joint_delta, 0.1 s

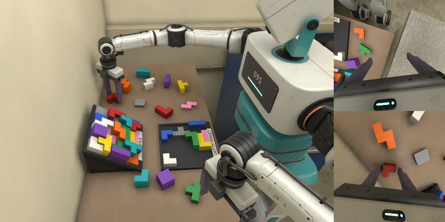R joints 82 37 -82 43 84 -87 -35, 608 -396 34, 0 0 -100, -66 75 0, 63. L joints 96 72 -85 131 99 -97 80, 329 282 138, 0 0 -100, -34 94 0, 128. Torso joints 379. Base. Camera 526 560 778, -13 -73 -67, -99 17 1

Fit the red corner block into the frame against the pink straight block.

R496499501498499504499500 B500500500
